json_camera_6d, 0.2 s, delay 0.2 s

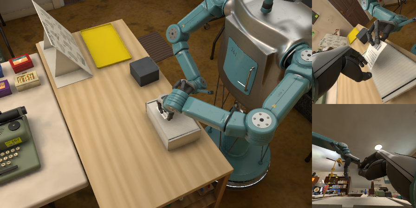R 96 -21 1327, -40 72 -56, -42 -69 -59, 0, tips 17 44 123, 27 51 124, 4 58 124. L 43 41 1267, 1 65 76, 43 69 -59, 29, tips 15 -25 124, 21 -69 126, 4 -69 125. Base. Camera 1899, -1 -65 -76
{"right": {"position": [0.096, -0.021, 1.327], "rotation": [0.813, 0.001, -0.582, -0.420, -0.690, -0.590], "gripper": 0.000, "thumb": [0.017, 0.044, 0.123], "index": [0.027, 0.051, 0.124], "middle": [0.004, 0.058, 0.124]}, "left": {"position": [0.043, 0.041, 1.267], "rotation": [0.905, -0.327, 0.273, 0.426, 0.686, -0.590], "gripper": 0.029, "thumb": [0.015, -0.025, 0.124], "index": [0.021, -0.069, 0.126], "middle": [0.004, -0.069, 0.125]}, "base": [0.000, 0.000, 0.000]}

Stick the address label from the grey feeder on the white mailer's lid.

{"right": {"position": [0.087, -0.012, 1.331], "rotation": [0.824, 0.033, -0.566, -0.390, -0.692, -0.608], "gripper": 0.000, "thumb": [0.023, 0.062, 0.115], "index": [0.020, 0.036, 0.115], "middle": [0.004, 0.053, 0.122]}, "left": {"position": [0.032, 0.032, 1.289], "rotation": [0.905, -0.326, 0.272, 0.425, 0.688, -0.589], "gripper": 0.030, "thumb": [0.016, -0.025, 0.124], "index": [0.021, -0.069, 0.126], "middle": [0.004, -0.070, 0.126]}, "base": [0.000, 0.000, 0.000]}
